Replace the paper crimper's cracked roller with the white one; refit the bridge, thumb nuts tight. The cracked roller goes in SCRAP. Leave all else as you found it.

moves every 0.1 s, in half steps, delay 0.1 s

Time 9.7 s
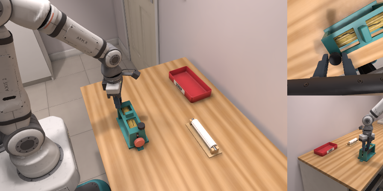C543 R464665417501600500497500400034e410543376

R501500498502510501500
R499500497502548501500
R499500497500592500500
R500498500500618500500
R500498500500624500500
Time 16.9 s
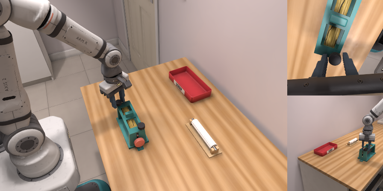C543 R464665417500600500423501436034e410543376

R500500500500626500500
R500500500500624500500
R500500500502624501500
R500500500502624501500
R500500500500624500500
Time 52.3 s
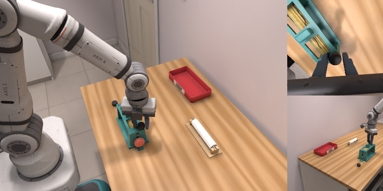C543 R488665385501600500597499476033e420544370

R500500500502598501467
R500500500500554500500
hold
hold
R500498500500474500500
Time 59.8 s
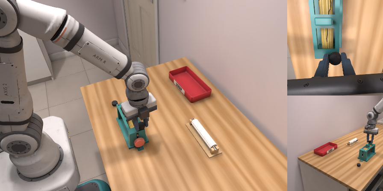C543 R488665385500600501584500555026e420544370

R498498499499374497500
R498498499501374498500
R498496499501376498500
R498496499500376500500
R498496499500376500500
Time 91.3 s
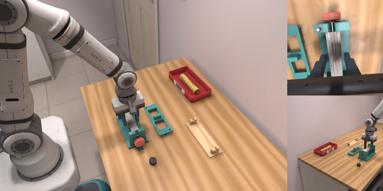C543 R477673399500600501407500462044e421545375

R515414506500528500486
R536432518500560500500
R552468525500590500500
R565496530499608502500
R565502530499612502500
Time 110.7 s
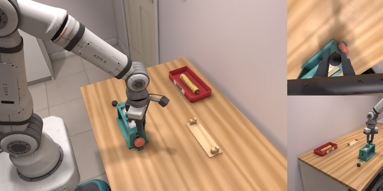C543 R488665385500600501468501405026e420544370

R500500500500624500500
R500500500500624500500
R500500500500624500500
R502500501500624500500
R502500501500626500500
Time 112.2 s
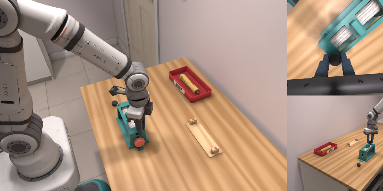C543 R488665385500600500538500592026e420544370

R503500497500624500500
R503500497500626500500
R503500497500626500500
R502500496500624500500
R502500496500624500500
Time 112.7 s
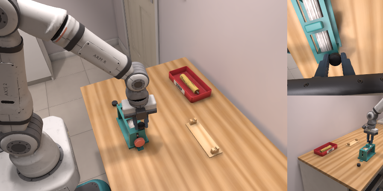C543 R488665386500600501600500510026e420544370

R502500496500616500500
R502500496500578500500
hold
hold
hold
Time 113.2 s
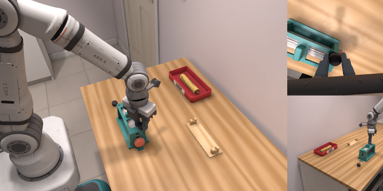C543 R488665385501600501578500438026e420544370

R501500498500500500510
R501500498500500500508
hold
hold
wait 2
R498500499500474500500
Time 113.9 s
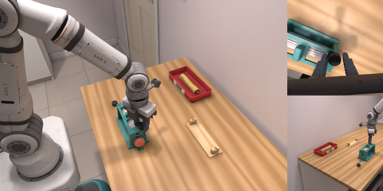C543 R488665385501600501578500437034e420544370

R498500499500428500500
R500500500500390500500
R501500498500376500500
R500500500500376500500
R500498500500376500500
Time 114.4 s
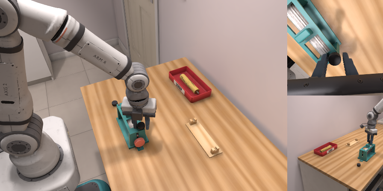C543 R488665385500600501600500496034e420544370

R500498500500376500500
R500500500500376500500
R500500500500376500500
R500500500500376500500
R500500500500376500500
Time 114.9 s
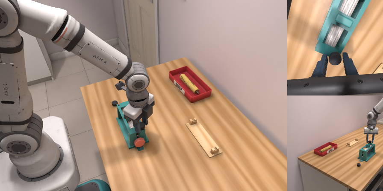C543 R488665385500600501551499586034e420544370

R500500500501376498500
R500500500501374498500
R500500500500374500500
R500500500500376500500
R500500500500376500500
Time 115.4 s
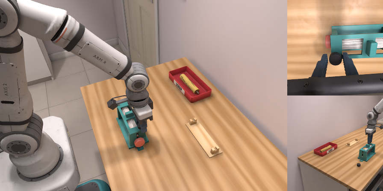C543 R488665385500600501448499586034e420544370

R500498500501376498500
R500498500501376498500
R500500500500376500500
R499500497498376499500
R500500500498376499500
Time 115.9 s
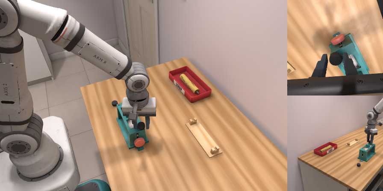C543 R488665385500600501400500496034e420544370

R500500500501376498500
R500500500500374500500
R500500500500374500500
R500498500500402500467
R500500500502448501500
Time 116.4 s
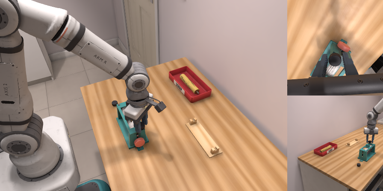C543 R488665385500600500457500410034e420544370

hold
R500500500500498500500
hold
hold
R500500500500526500500
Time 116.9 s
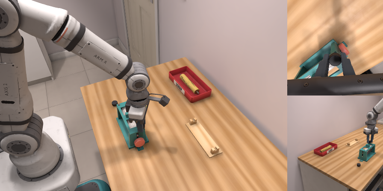C543 R488665385500600501479501402026e421544370

R500500500500572500500
R500500500500608500500
R500500500500622500500
R500500500500624500500
R500500500500626500500
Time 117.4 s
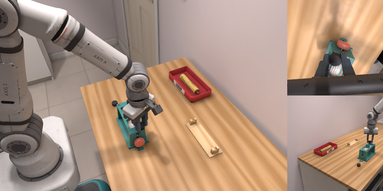C543 R488665385500600501426501433026e420544370

R500500500500626500500
R502500501500624500500
R502500501500624500500
R502500501500624500500
R502500501500624500500
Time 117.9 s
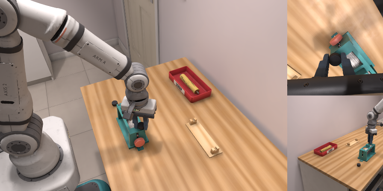C543 R488665385500600501406500534026e420544370

R504500502500624500500
R504500500500626500500
R504500500500626500500
R504500500500624500500
R504500500500624500500
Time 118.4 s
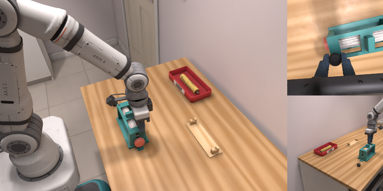C543 R488665385500600500486500599026e420544370

R505500498500624500500
R505500498500626500500
R503500497500626500500
R503500497500624500500
R503500497500624500500
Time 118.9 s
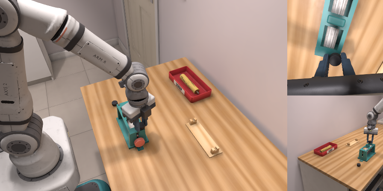C543 R488665386500600500580500559026e420544370

R503500497500624500500
R502500496500624500500
R502500496500624500500
R502500496500600500500
R502500496500554500500
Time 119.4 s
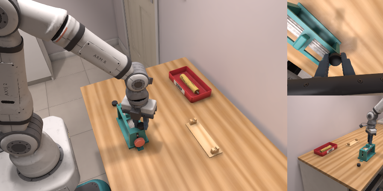C543 R488665386501600500591500458026e420544370

hold
hold
hold
R500500496502500501510
R500500496501500503508
hold
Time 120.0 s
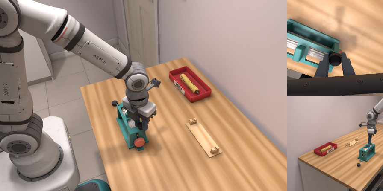C543 R488665386501600500578500437026e420544370

R501500498500498500500
R499500502500472500500
R499500502500428500500
R500500500500392500500
R500500500501378498500
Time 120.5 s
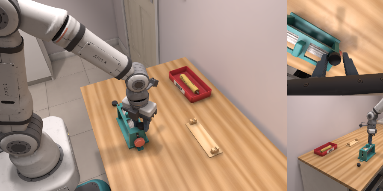C543 R488665385500600500589500455034e421544370

R500498500500376500500
R500498500500376500500
R500500500500376500500
R500500500500376500500
R500500500500374500500
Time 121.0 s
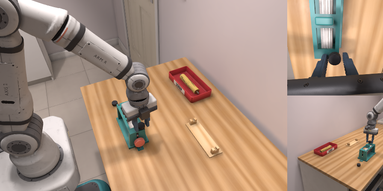C543 R488665385500600500583500556034e420544370

R500500500500374500500
R500500500500376500500
R500500500500376500500
R500500500500376500500
R500500500500376500500
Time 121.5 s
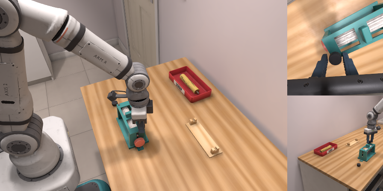C543 R488665385500600500489500599034e421544370

R500498500501376498500
R500500500500376500500
R498500499500376500500
R500500500500374500500
R500498500501374498500
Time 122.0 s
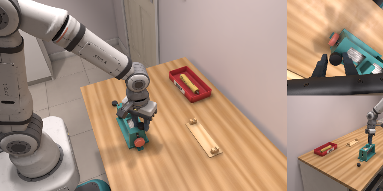C543 R488665385500600500407500538034e421544370

R500500500500376500500
R500500500500376500500
R500500500500376500500
R501498498501376498500
R498500499501376498500
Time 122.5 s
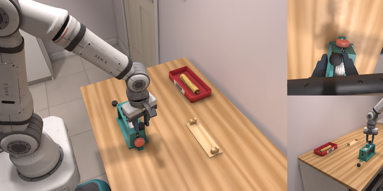C543 R488665385500600500423500436034e421544370

R500500500500402500467
R500500500500446500500
hold
hold
hold
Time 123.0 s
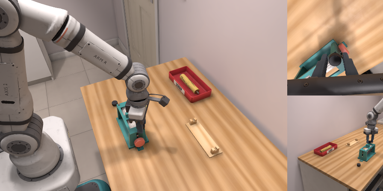C543 R488665385500600501479501402034e421544370

hold
hold
hold
R498500499500526500500
R498500499500572500500
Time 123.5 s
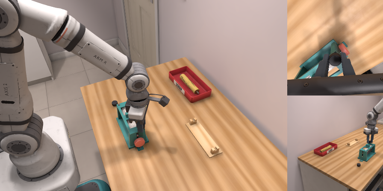C543 R488665385500600501479501402026e421544370

R500500500499608502500
R500500500499622502500
R500500500499624502500
R500500500499624502500
R500500500499624502500
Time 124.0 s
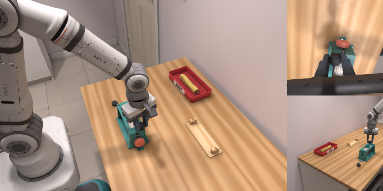C543 R488665385501600501413501451026e420544370

R502500501499624502500
R502500501499626502500
R502500501501626503500
R502500501502624501500
R504500502502624501500
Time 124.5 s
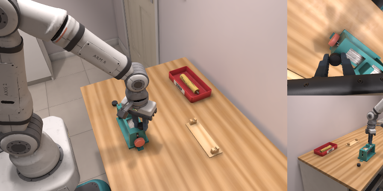C543 R488665385500600500416500554026e420544370

R504500500500624500500
R504500500500626500500
R504500500500626500500
R504500500500624500500
R505500498500624500500
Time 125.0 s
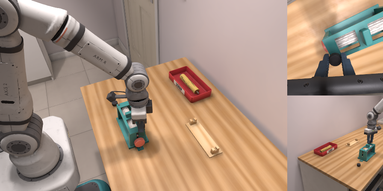C543 R488665385500600500507500600026e421544370

R505500498500624500500
R503500497500624500500
R503500497498624499500
R503500497498626499500
R503500497497626501500
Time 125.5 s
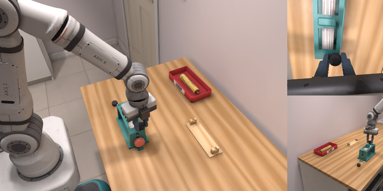C543 R488666386500600501591500542026e421544370

R502500496499624502500
R502500496499624502500
R502500496500598500500
R502500496500554500500
hold
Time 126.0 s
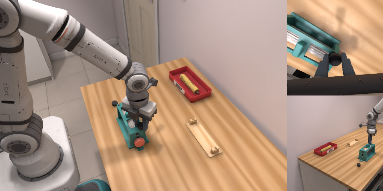C543 R488666386500600501583500444026e421544370

hold
hold
R500500496500498500510
R500500496499498502507
hold
hold
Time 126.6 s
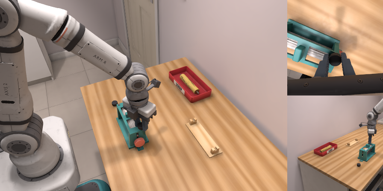C543 R488666385501600500578500438026e421544370

hold
hold
R502500501500474500500
R499500502501428498500
R499498502501392498500
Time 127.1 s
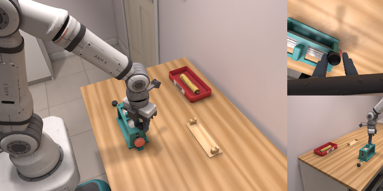C543 R488666385500600500582500442033e421544370

R500498500500378500500
R500500500500376500500
R500502500500376500500
R498500499500376500500
R500498500500376500500
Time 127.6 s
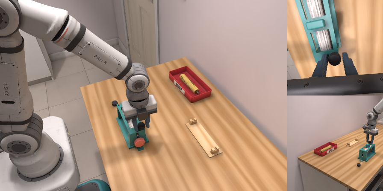C543 R488666385500600501593499538033e421544370

R500500500500376500500
R500500500500376500500
R500500500500374500500
R500500500500374500500
R500500500500376500500
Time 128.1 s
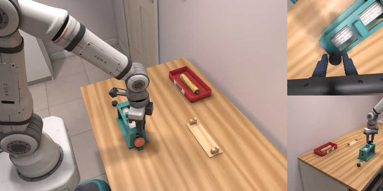C543 R488666385500600500511500599033e421544370

R500500500500376500500
R500498500500376500500
R500498500501376498500
R500498500501376498500
R501500498500376500500
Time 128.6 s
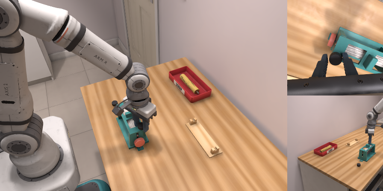C543 R488665385500600501418500557033e421544370

R501500498500374500500
R500500500500376500500
R500500500501376498500
R500500500501376498500
R500500500500376500500
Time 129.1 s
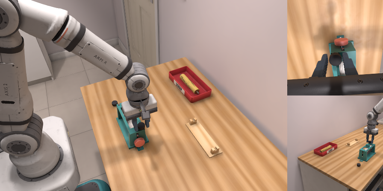C543 R488665385500600501411500454033e421544370

R498500499500376500500
R500500500500400500467
R500500500501446498500
hold
hold
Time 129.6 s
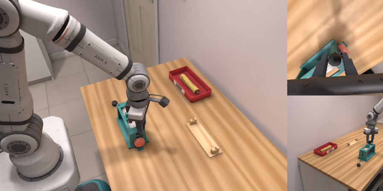C543 R488666385500600501478501402029e421544370

hold
hold
R498500499500526500500
R498500499499574502500
R498500499499612502500
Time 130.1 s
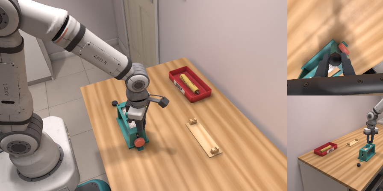C543 R488666385501600501468501405026e421544370

R500500500499626502500
R500500500499628502500
R500500500499628502500
R500500500499628502500
R502500501499628502500
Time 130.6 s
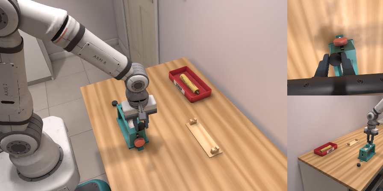C543 R488666385501600500401501484026e420544370

R502500501501628503500
R502500501502628501500
R504500502502630501500
R504500502500630500500
R504500500500628500500
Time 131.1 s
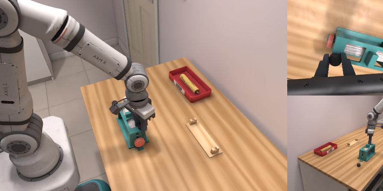C543 R488666385500600500442500582026e421544370

R504500500500628500500
R504500500500628500500
R505500498500628500500
R505500498500628500500
R505500498500628500500
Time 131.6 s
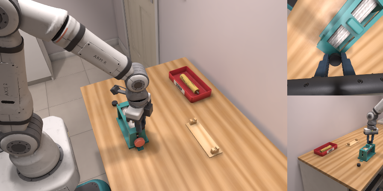C543 R488666385500600501547500588026e421544370

R503500497500628500500
R503500497500630500500
R503500497498630499500
R502500496499628502500
R502500496499628502500
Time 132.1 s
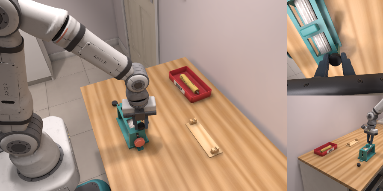C543 R488666386500600501600500497026e421544370

R502500496500630500500
R503500499498604499500
R503500499500556500500
R504500502500520500500
hold
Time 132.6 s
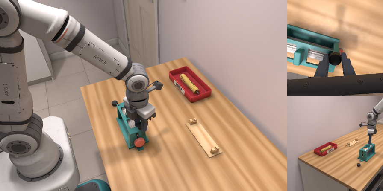C543 R488666385500600501569501428026e421544370

hold
R503500499500532500500
R503500499500556500500
R503500499500548500500
hold
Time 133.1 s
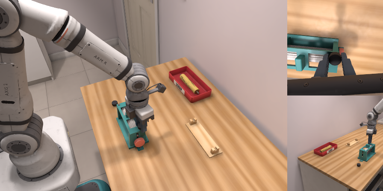C543 R488666385500600501550501413027e421544370

hold
hold
R503500499500500500510
R503500499500500500507
hold
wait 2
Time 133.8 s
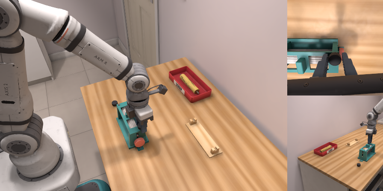C543 R488666385500600501546501411033e421544370

R500498500
R500498500501474498500
R500498500501430498500
R499500502500396500500
R499500502498382499500
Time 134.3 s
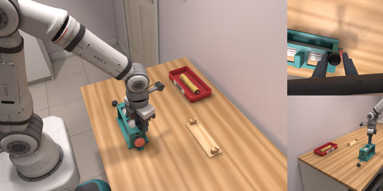C543 R488666385500600501570500429033e421544370

R500500500500404500467
R500500500500448500500
hold
hold
hold
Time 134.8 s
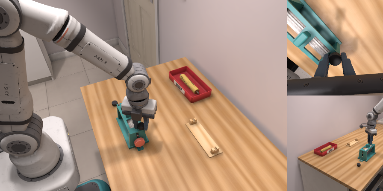C543 R488666385500600500597500475026e421544370

hold
R502500501501526498500
R502500501500570500500
R503500499500608500500
R501500498500622500500
R501500498500598500500
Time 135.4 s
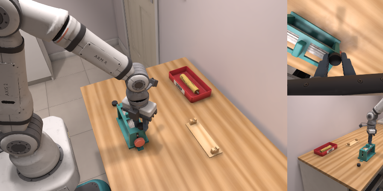C543 R488666385500600500580500440026e421544370

R502500501500556500500
hold
hold
hold
R500500500500502500510
R500500500500500500508
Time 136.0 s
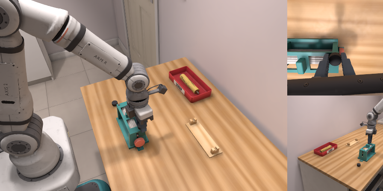C543 R488666385500600500546500411026e421544370

hold
hold
R500490500500490500507
R500474500500470500500
R499456502501442498500
